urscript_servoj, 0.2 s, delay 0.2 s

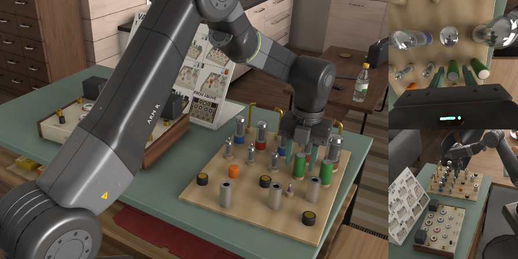R joints -41 52 66 0 62 -18, 558 347 52, 0 -1 -100, 85 -52 0, 44. Torso joints 432. Base. Camera 233 -451 610, 7 87 -49, 100 -8 1
servoj([-0.7164, 0.9152, 1.1565, -0.0019, 1.0734, -0.3057])
rq_move(152)
set_torso([0.432])
set_base([0.000, 0.000, 0.0000])

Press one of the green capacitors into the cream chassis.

servoj([-0.7181, 0.9143, 1.1575, -0.0074, 1.0726, -0.3012])
rq_move(245)
set_base([0.000, 0.000, -0.0002])
